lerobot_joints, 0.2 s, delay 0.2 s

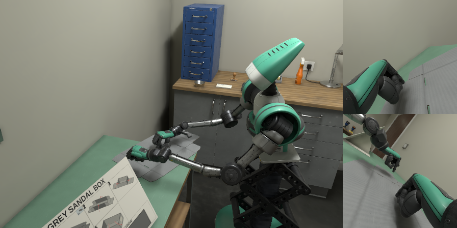R joints 33 25 -34 87 68 -23 -36, 624 -36 24, 47 42 -77, 58 52 63, 0, tips 21 44 81, 17 48 125, 6 43 74, -10 40 66, -22 39 60. L joints 42 14 -23 71 32 -25 -8, 737 119 54, 57 -21 -80, -75 27 -60, 0, tips 21 -44 80, 18 -45 123, 6 -43 75, -10 -41 67, -22 -39 60. Torso joints 228. Base. Camera 438 1374 926, 7 -90 -43, -100 -8 2
{"right_j1.pos": 32.5, "right_j2.pos": 24.5, "right_j3.pos": -33.6, "right_j4.pos": 86.8, "right_j5.pos": 67.9, "right_j6.pos": -22.9, "right_j7.pos": -35.7, "right_grip.pos": 0, "right_thumb_x.pos": 21.3, "right_thumb_y.pos": 44.4, "right_thumb_z.pos": 80.6, "right_index_x.pos": 17.4, "right_index_y.pos": 47.9, "right_index_z.pos": 124.6, "right_middle_x.pos": 6.2, "right_middle_y.pos": 43.4, "right_middle_z.pos": 74.4, "right_ring_x.pos": -10.4, "right_ring_y.pos": 40.1, "right_ring_z.pos": 66.5, "right_little_x.pos": -22.1, "right_little_y.pos": 38.7, "right_little_z.pos": 59.9, "left_j1.pos": 42.5, "left_j2.pos": 14.3, "left_j3.pos": -23.1, "left_j4.pos": 70.9, "left_j5.pos": 32.4, "left_j6.pos": -24.7, "left_j7.pos": -8.0, "left_grip.pos": 0, "left_thumb_x.pos": 20.8, "left_thumb_y.pos": -43.6, "left_thumb_z.pos": 80.4, "left_index_x.pos": 18.1, "left_index_y.pos": -44.8, "left_index_z.pos": 123.4, "left_middle_x.pos": 6.5, "left_middle_y.pos": -43.3, "left_middle_z.pos": 74.7, "left_ring_x.pos": -9.9, "left_ring_y.pos": -40.6, "left_ring_z.pos": 66.5, "left_little_x.pos": -22.3, "left_little_y.pos": -38.7, "left_little_z.pos": 59.7, "t1.pos": 227.5, "forward.pos": 0.0, "left.pos": 0.0, "turn_left.pos": 0.0}

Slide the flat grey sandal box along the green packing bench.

{"right_j1.pos": 32.3, "right_j2.pos": 23.7, "right_j3.pos": -34.0, "right_j4.pos": 83.6, "right_j5.pos": 73.8, "right_j6.pos": -21.6, "right_j7.pos": -42.8, "right_grip.pos": 0, "right_thumb_x.pos": 21.2, "right_thumb_y.pos": 44.3, "right_thumb_z.pos": 80.6, "right_index_x.pos": 17.4, "right_index_y.pos": 47.6, "right_index_z.pos": 124.9, "right_middle_x.pos": 6.2, "right_middle_y.pos": 43.2, "right_middle_z.pos": 74.8, "right_ring_x.pos": -10.4, "right_ring_y.pos": 40.1, "right_ring_z.pos": 66.4, "right_little_x.pos": -21.8, "right_little_y.pos": 39.0, "right_little_z.pos": 60.3, "left_j1.pos": 50.9, "left_j2.pos": 12.3, "left_j3.pos": -24.3, "left_j4.pos": 57.0, "left_j5.pos": 34.6, "left_j6.pos": -20.5, "left_j7.pos": -10.4, "left_grip.pos": 0, "left_thumb_x.pos": 21.3, "left_thumb_y.pos": -44.0, "left_thumb_z.pos": 80.8, "left_index_x.pos": 18.0, "left_index_y.pos": -45.9, "left_index_z.pos": 123.5, "left_middle_x.pos": 6.5, "left_middle_y.pos": -43.3, "left_middle_z.pos": 74.6, "left_ring_x.pos": -9.5, "left_ring_y.pos": -40.4, "left_ring_z.pos": 67.2, "left_little_x.pos": -22.2, "left_little_y.pos": -38.6, "left_little_z.pos": 59.5, "t1.pos": 227.2, "forward.pos": 0.0, "left.pos": -0.1, "turn_left.pos": 0.0}
